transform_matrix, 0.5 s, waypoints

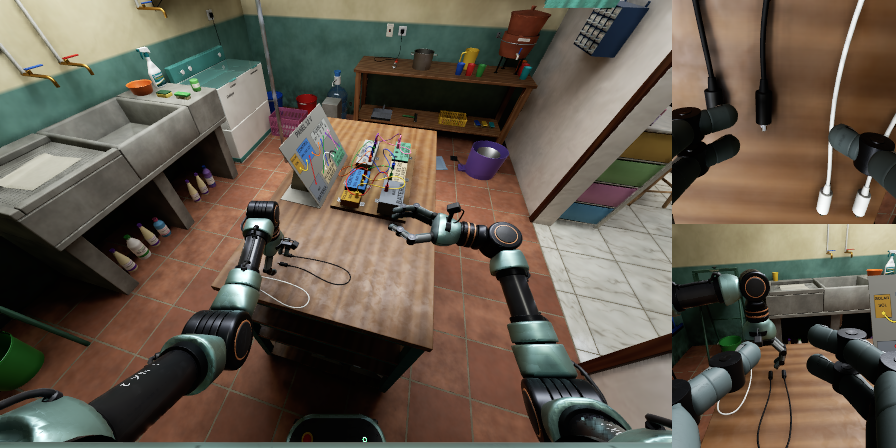R 554 -154 289, 31 95 -4, 95 -31 0, 32, tips 0 -25 145, 12 24 146, -12 24 146. L 589 193 45, 0 0 -100, -96 27 0, 59, tips 0 39 137, 12 -38 138, -12 -38 138. Base. Head 0 48. Camera 133 -1 746, 67 0 -74, 0 -100 0
right matrix: 0.016 0.952 0.307 0.554 0.036 -0.307 0.951 -0.154 0.999 -0.004 -0.039 0.289; gripper: 0.032; thumb: 0.000 -0.025 0.145; index: 0.012 0.024 0.146; middle: -0.012 0.024 0.146
left matrix: -0.267 -0.964 -0.001 0.589 -0.964 0.267 0.002 0.193 -0.001 0.001 -1.000 0.045; gripper: 0.059; thumb: 0.000 0.039 0.137; index: 0.012 -0.038 0.138; middle: -0.012 -0.038 0.138
base: 0.000 0.000 0.000
head: 0.000 0.836

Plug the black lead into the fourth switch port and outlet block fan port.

right matrix: 0.016 0.952 0.307 0.554 0.035 -0.307 0.951 -0.154 0.999 -0.004 -0.039 0.289
left matrix: -0.267 -0.964 0.007 0.598 -0.964 0.267 0.004 0.186 -0.006 -0.006 -1.000 0.013; gripper: 0.060
base: 0.000 0.001 -0.001
